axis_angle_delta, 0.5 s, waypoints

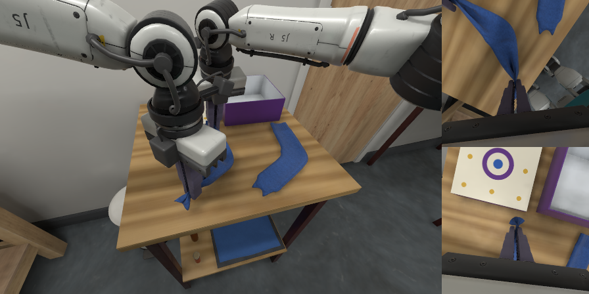R 558 19 60, 20 6 -98, 31 -95 0, 6. L 349 56 56, 0 1 -100, -61 -80 0, 6. Base. Head 0 44. Camera 153 -1 367, 72 0 -69, 0 -100 0

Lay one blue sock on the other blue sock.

right position: 3.2 -15.7 0.2; rotation: -0.02 0.02 -1.00 7.4; gripper: 0.5
left position: 3.9 -12.9 0.2; rotation: -0.06 -0.02 -1.00 8.4; gripper: 0.6
base: 0.0 0.0 0.0
